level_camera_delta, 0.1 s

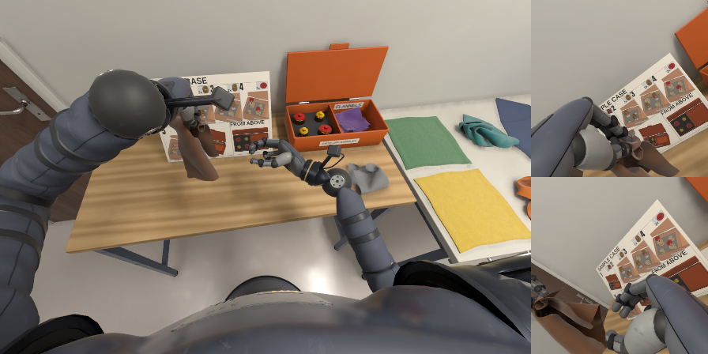R -30 437 341, -99 0 -13, -13 5 99, 24, tips 15 28 123, 23 68 125, 6 67 125, -10 40 65, -22 39 59. L -159 318 346, -4 97 26, 13 26 -96, 0, tips 15 -42 124, 25 -52 126, 6 -54 125, -10 -43 56, -22 -42 51. Base. Head -8 58. Camera 1526, 0 85 53, 100 0 0

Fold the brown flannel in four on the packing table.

R471490504496501498487t501513497i500492499m500492498r500500498l500500499 L500500500t507458474i492523488m499519488r500500500l501500500 B500500500
